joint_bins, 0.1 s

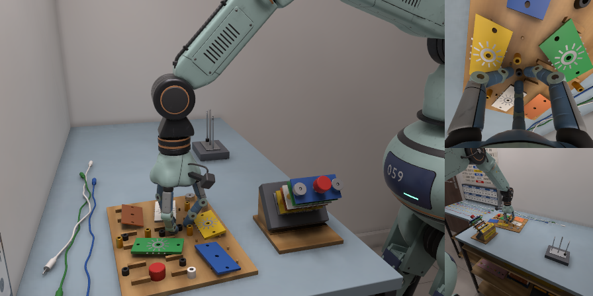R joints 3 59 75 1 42 -3, 604 -26 23, 0 1 -100, 100 -1 0, 21, tips 0 -19 146, 16 9 146, -16 9 146. Torso joints 320. Base. Camera 708 654 405, -26 -91 -32, -96 28 0

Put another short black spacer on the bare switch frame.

128 128 128 128 128 128 38 128 129 129 126 127 129 130 127 128 128 128 128 128
